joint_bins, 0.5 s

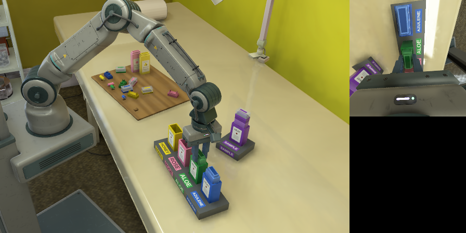R joints 42 43 -37 88 30 59 24, 296 -520 126, 1 -1 -100, -93 36 -2, 23. Torso joints 514. Base. Camera -377 -1025 886, 59 55 -59, 70 -71 4

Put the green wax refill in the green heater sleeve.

128 128 128 128 128 128 128 93 128 128 128 128
